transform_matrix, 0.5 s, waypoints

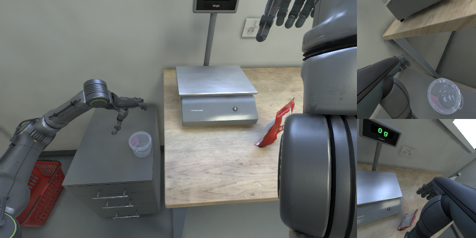R 706 76 660, 0 0 -100, 100 0 0, 114, tips 18 -13 147, 25 124 148, 5 125 149, -15 125 145, -33 123 122. L 547 488 204, -7 5 -100, -98 -18 6, 114, tips 18 44 125, 25 -154 125, 5 -155 126, -15 -155 122, -36 -149 100. Camera 293 -16 756, 54 45 -71, 66 -75 2
right matrix: 0.000 1.000 -0.002 0.706 1.000 0.000 -0.002 0.076 -0.002 -0.002 -1.000 0.660; gripper: 0.114; thumb: 0.018 -0.013 0.147; index: 0.025 0.124 0.148; middle: 0.005 0.125 0.149; ring: -0.015 0.125 0.145; little: -0.033 0.123 0.122
left matrix: 0.178 -0.981 -0.073 0.547 -0.982 -0.182 0.051 0.488 -0.064 0.063 -0.996 0.204; gripper: 0.114; thumb: 0.018 0.044 0.125; index: 0.025 -0.154 0.125; middle: 0.005 -0.155 0.126; ring: -0.015 -0.155 0.122; little: -0.036 -0.149 0.100

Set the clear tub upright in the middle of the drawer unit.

right matrix: 0.000 1.000 -0.001 0.706 1.000 0.000 -0.001 0.076 -0.001 -0.001 -1.000 0.660
left matrix: 0.260 -0.966 -0.002 0.552 -0.966 -0.260 0.002 0.444 -0.003 0.001 -1.000 0.170; thumb: 0.017 0.043 0.126; index: 0.025 -0.154 0.126; little: -0.037 -0.150 0.098
